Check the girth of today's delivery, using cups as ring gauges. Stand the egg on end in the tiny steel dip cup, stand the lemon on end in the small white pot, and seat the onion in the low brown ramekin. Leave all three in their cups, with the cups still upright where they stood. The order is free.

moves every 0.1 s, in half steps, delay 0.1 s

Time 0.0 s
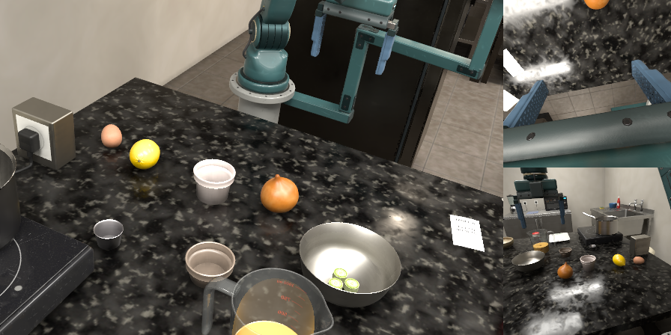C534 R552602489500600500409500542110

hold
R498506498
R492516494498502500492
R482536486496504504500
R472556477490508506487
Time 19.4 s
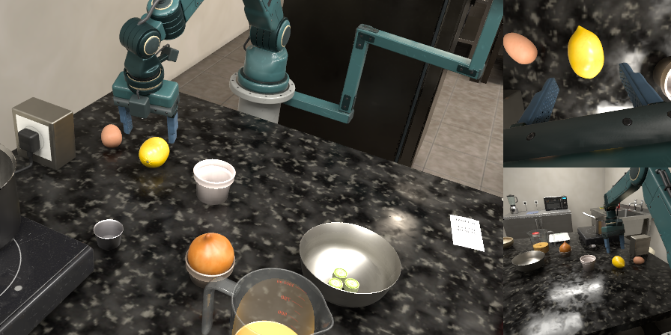C534 R465652493505597525598500479080

R502542504500498500500
R502552506
R502550506
R500544506
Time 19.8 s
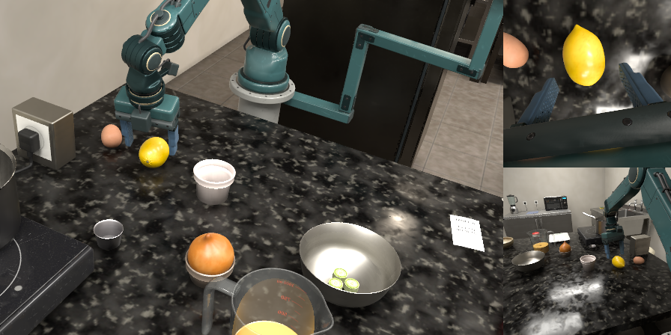C534 R465660494505597526598500481080

R500530504
R500518502
hold
R500502500
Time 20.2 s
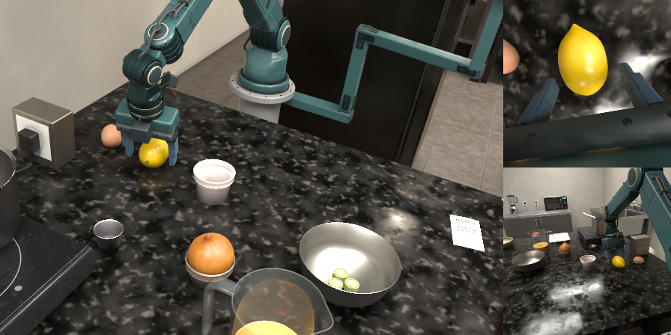C534 R465666494505597525598500481080

hold
R500500500500500500465
hold
hold
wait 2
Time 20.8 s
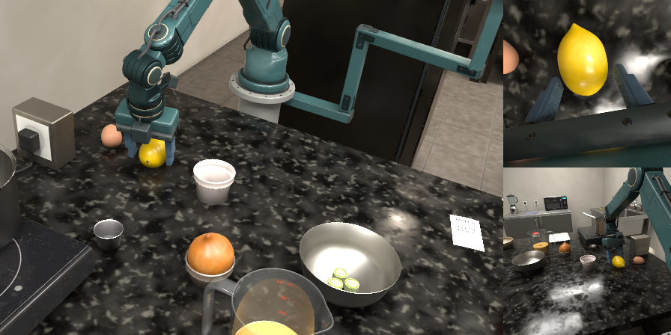C534 R465666494505597525598500480057

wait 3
R500500500500500500490
R500500500500500500490
R500496500500500500490
R500490500
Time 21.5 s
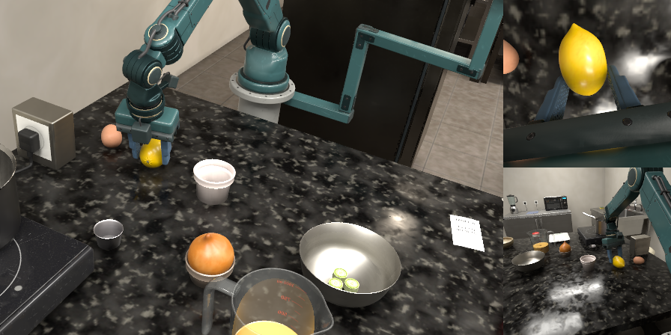C534 R465666494505597525598500480051

R502478498494498500500
R506466494482494500500
R512460492472492497500
R518464488466490497500
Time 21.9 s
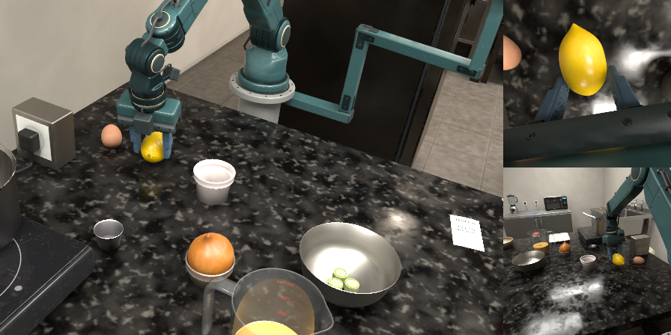C534 R466661494504598518599499483050

R524470484462490495500
R526474482462490495500
R526476482462490497500
R526476484462490497500
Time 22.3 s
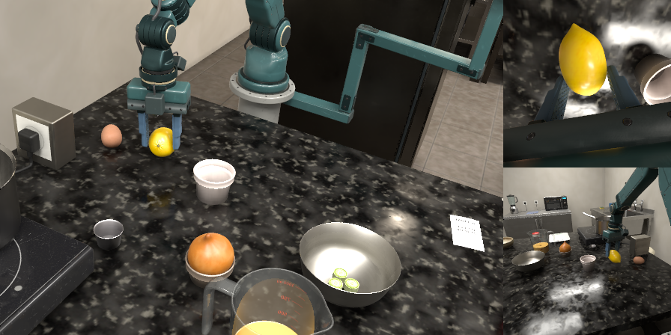C534 R471655491507599492599493491050

R526476482462490497500
R528476483462490497500
R528478483462490497500
R526478482464490495500
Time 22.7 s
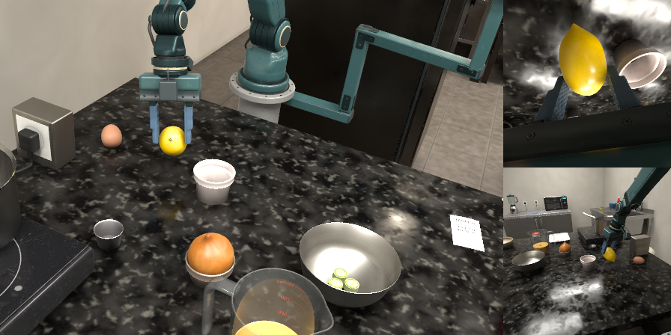C534 R477651487510594467599490501050

R528476483464488497500
R526476484462490497500
R528478485462490497500
R526478482462490497500
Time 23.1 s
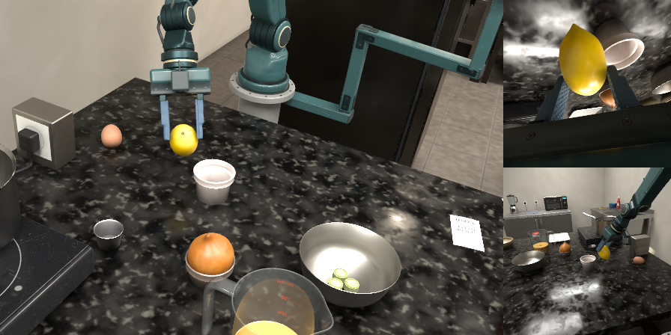C534 R482646484515581444599489511050

R526476482462488497500
R528476483462488497500
R528476483462490495500
R528476483462490495500
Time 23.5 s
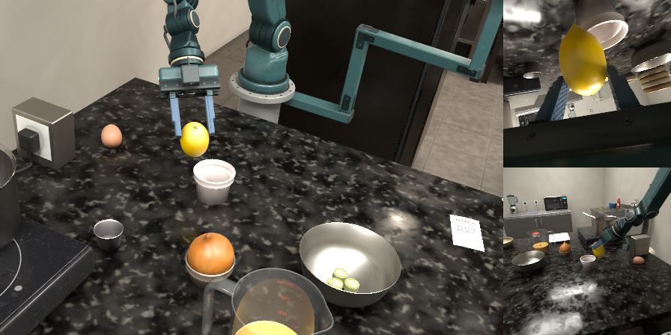C534 R488641480522564426597492521050

R526478484462490497500
R528478483462490497500
R526480482466490497500
R524484484468490497500
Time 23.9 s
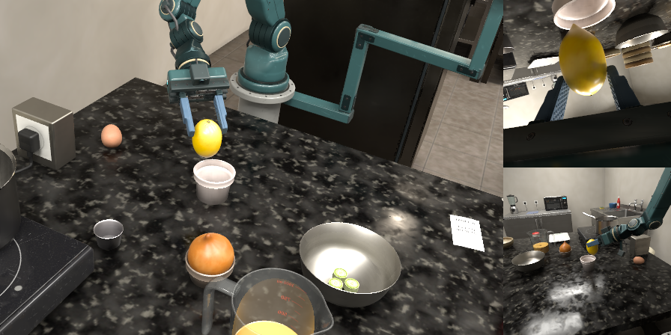C534 R494637477529541414595496530050

R520492488474492498500
R516504490482496498500
R510508494490498498500
hold
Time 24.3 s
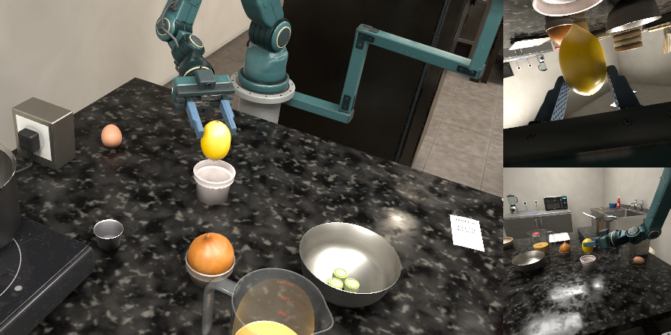C534 R498636474533527410594500534050

hold
hold
R502514500
R502532500
R502552500
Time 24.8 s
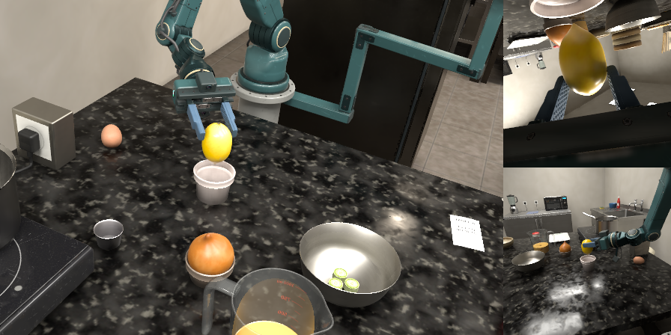C534 R498637474533526409594500535050

R500560500
R500560500
R500552500
R500536500
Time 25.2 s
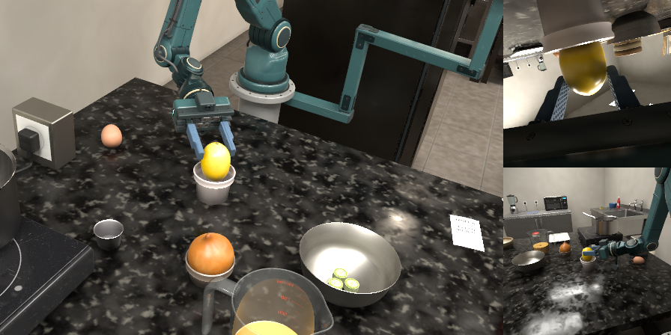C534 R498648474533526409594500534050

R500522500500500502521
R500510500
hold
hold
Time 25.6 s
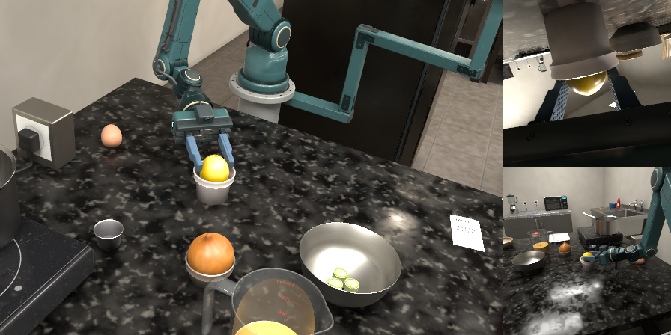C534 R498654474533526409594501534060

hold
hold
R500494504
R496482510
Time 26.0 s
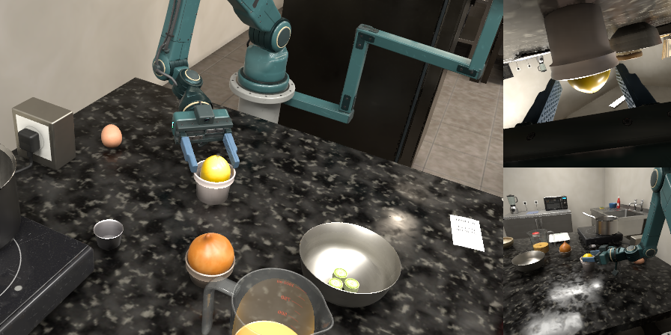C534 R498654474533526409594500534071

R484462524502500500500
R467450539506500502497
R443462555512502504500
R425486565516502504500
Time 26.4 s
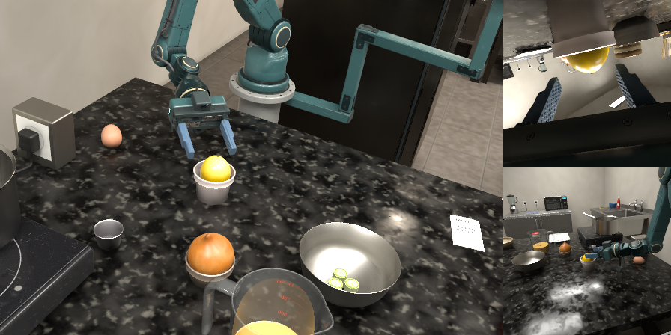C534 R495647479533528410594500534071

R413502568518504504500
R411508568520504506500
R409510568520502506500
R409512568520502506500
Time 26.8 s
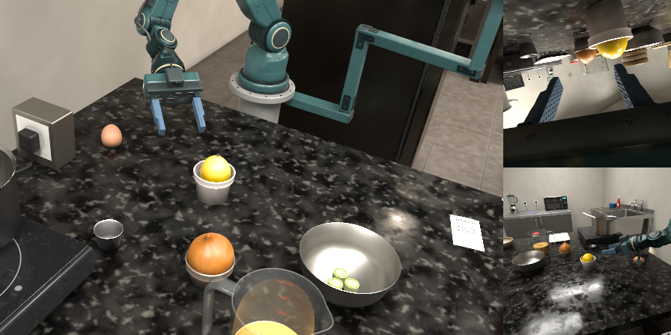C534 R478646492530540413595500532068

R409512568518504506500
R411512568518504506500
R411512568520502506500
R411512566520502506500
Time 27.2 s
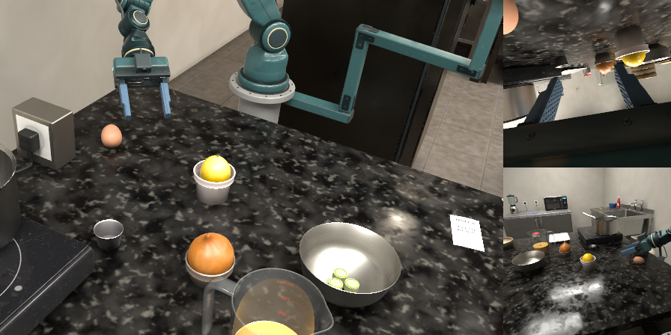C534 R460648506526552418595500530068

R417516558518504506500
R429522551514504504500
R453526529510502502500
R476528510
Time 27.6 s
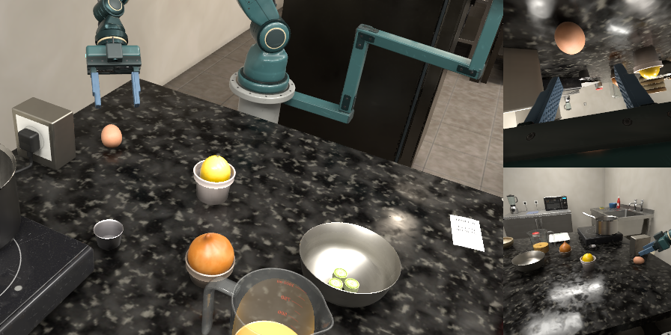C534 R443652518522562425596500528068

R492518498502500502500
R498508498
hold
hold
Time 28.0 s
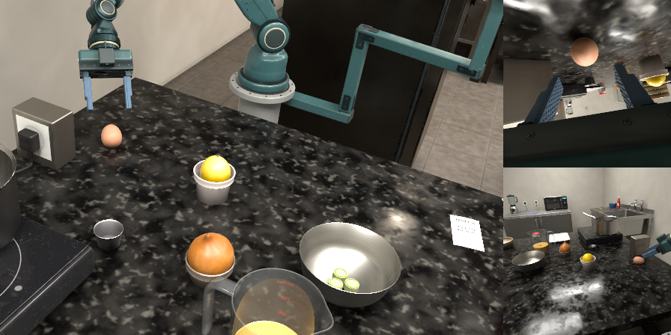C534 R439655519522564426596500528068

R502510494
R504524488
R506540482
R506546480
R504546480
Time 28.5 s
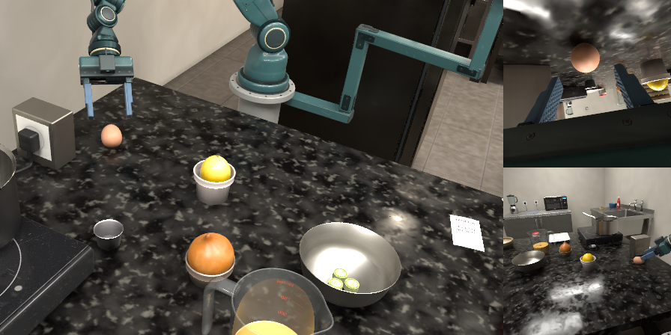C534 R440660517522564426596500528068

R504540482
R502528488
R502516492
R500508496
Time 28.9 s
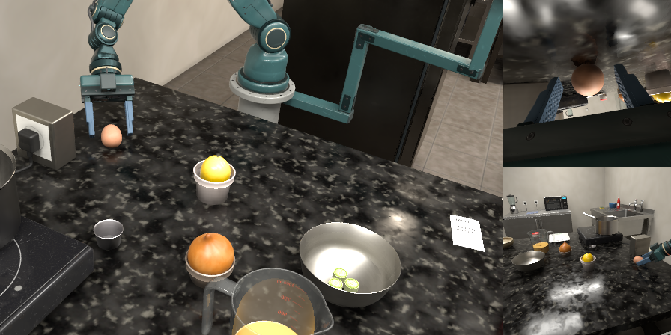C534 R441668514522564426596500528068

hold
hold
R500498500500500500471
hold
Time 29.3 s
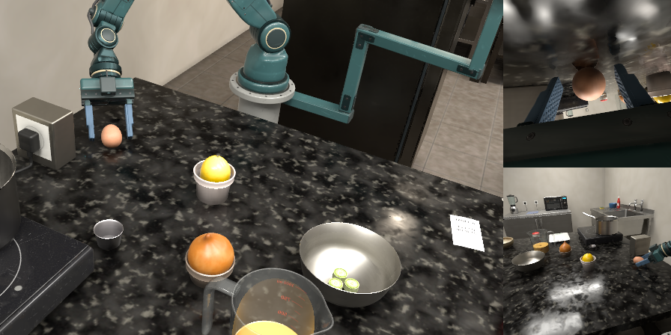C534 R441669513521564426596500528068

R500500500
hold
hold
hold
R500492500500500500494
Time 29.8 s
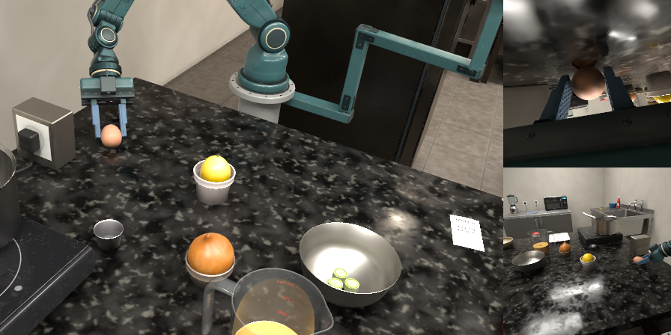C534 R441669513522564426596500528042

R502482496502498502500
R504468482504492508494
R507464464508484516500
R507470454512478524500
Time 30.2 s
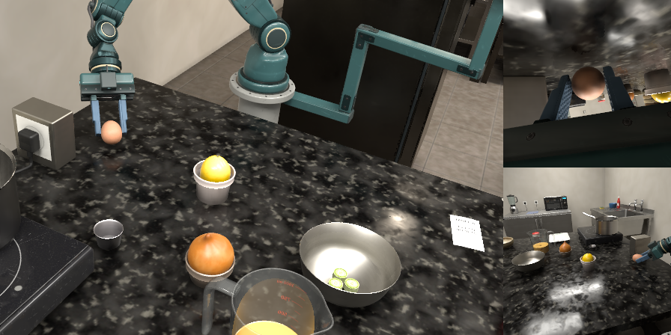C534 R442664511522566428595503532042

R507480450514476526500
R507486448513474528500
R509490448513474528500
R509492448513474528500
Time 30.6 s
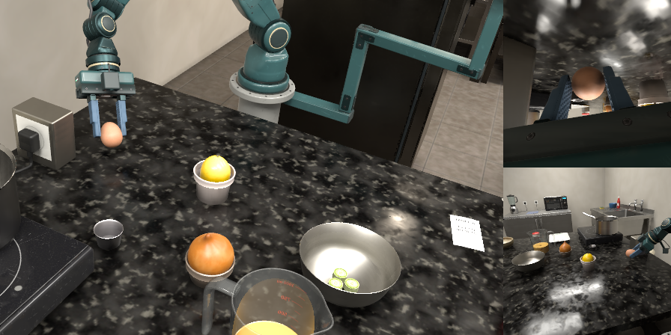C534 R443660501520576439586517549042

R509492448513476528500
R507490448513476528500
R507490448514474526500
R507490448516474526500
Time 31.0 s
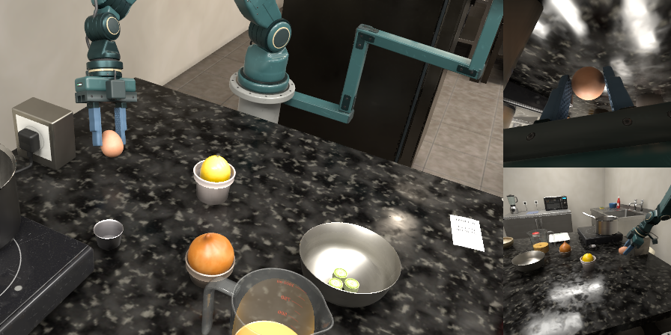C534 R445659490514585450571527565042

R509492448515474528500
R509492448513474528500
R509492448513474528500
R507492448514476526500
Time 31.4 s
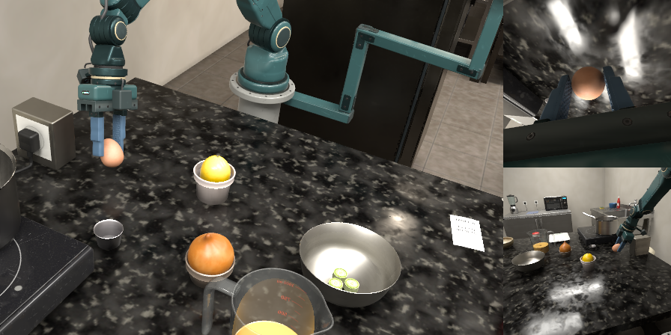C534 R447657480505592461552531580042

R509492446513476528500
R507492448513474528500
R507492448513474528500
R507492448514474526500
